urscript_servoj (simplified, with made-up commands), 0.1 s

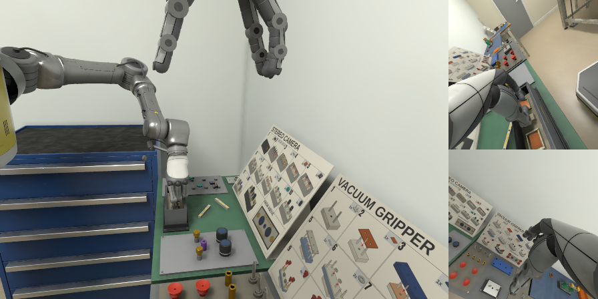R joints 81 85 -40 99 -93 92 -146, 570 -336 498, 0 0 -100, 100 0 0, 104, tips 9 -10 133, 25 112 135, 7 113 135, -11 113 131. L joints 71 61 -93 120 88 -30 -21, 524 126 55, 0 0 -100, -3 100 0, 5, tips 17 -36 123, 19 -66 124, 7 -49 68, -11 -47 61. Torso joints 793. Base. Camera 516 -672 509, 19 93 -32, 98 -18 4
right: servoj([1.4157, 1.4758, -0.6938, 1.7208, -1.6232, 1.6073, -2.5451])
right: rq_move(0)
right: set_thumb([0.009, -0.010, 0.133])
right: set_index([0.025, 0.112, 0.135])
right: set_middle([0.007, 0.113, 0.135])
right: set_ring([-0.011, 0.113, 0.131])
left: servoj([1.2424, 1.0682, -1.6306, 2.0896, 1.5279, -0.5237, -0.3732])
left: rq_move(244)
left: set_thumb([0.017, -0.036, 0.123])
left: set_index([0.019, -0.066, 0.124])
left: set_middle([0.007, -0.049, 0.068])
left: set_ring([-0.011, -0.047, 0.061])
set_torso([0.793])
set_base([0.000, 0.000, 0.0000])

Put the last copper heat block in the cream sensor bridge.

left: servoj([1.2415, 1.0677, -1.6316, 2.0899, 1.5263, -0.5235, -0.3736])
left: rq_move(241)
left: set_index([0.019, -0.067, 0.124])
left: set_ring([-0.011, -0.047, 0.060])
set_base([0.000, 0.000, 0.0002])
